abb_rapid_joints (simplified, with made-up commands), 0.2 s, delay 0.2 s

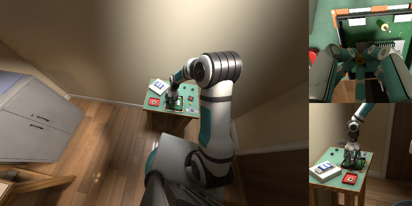R joints -26 39 106 0 34 166, 525 225 56, 0 0 -100, -77 -64 0, 23, tips 0 -20 147, 18 -5 146, 11 15 147, -12 16 146, -19 -6 146. Torso joints 704. Camera 7 209 834, 48 16 -86, 31 -95 0
MoveAbsJ [-25.8,39.2,106.4,-0.1,34.2,165.9], v10, fine, tool0;
g_MoveTo 23.3;
Set_thumb [0.0,-20.2,146.6];
Set_index [18.0,-5.1,146.2];
Set_middle [11.4,15.4,146.9];
Set_ring [-11.8,15.6,146.4];
Set_little [-18.9,-6.4,146.2];
Set_torso [704.3];

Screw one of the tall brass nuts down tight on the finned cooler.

MoveAbsJ [-25.9,39.5,106.1,-0.2,34.2,137.2], v10, fine, tool0;
g_MoveTo 25.0;
Set_thumb [0.0,-20.0,146.8];
Set_index [18.4,-5.2,146.2];
Set_middle [12.0,16.5,146.8];
Set_ring [-12.0,15.7,146.4];
Set_little [-19.2,-6.4,146.3];
